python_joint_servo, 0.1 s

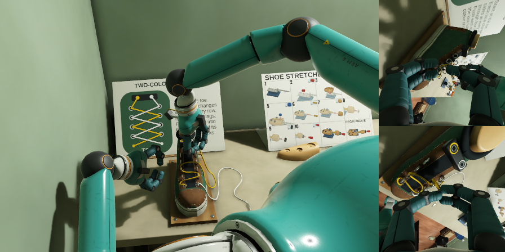R joints 124 27 -117 69 116 -73 115, 563 -72 153, 11 -26 -96, 49 -82 28, 0, tips 0 -8 130, 12 5 131, -12 2 131. L joints 43 20 -5 96 64 -76 148, 566 52 128, 37 -78 -50, 28 -42 86, 12, tips 0 15 130, 12 -14 131, -12 -14 130. Torso joints 471. Base. Camera -125 320 613, 79 -42 -44, -49 -87 -5
right.servo_j([2.163, 0.469, -2.047, 1.197, 2.020, -1.282, 2.010])
right.gripper.move(0.000)
right.move_thumb(0.000, -0.008, 0.130)
right.move_index(0.012, 0.005, 0.131)
right.move_middle(-0.012, 0.002, 0.131)
left.servo_j([0.757, 0.349, -0.079, 1.672, 1.115, -1.323, 2.577])
left.gripper.move(0.012)
left.move_thumb(0.000, 0.015, 0.130)
left.move_index(0.012, -0.014, 0.131)
left.move_middle(-0.012, -0.014, 0.130)
torso.move(0.471)
base.move(0.000, 0.000, 0.000)

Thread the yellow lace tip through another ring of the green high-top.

right.servo_j([2.118, 0.408, -2.042, 1.097, 2.018, -1.299, 1.990])
right.move_thumb(0.000, -0.006, 0.128)
right.move_index(0.012, 0.003, 0.130)
right.move_middle(-0.012, 0.000, 0.130)
left.servo_j([0.757, 0.349, -0.079, 1.673, 1.116, -1.323, 2.577])
left.gripper.move(0.013)
left.move_thumb(0.000, 0.016, 0.129)
left.move_middle(-0.012, -0.013, 0.130)
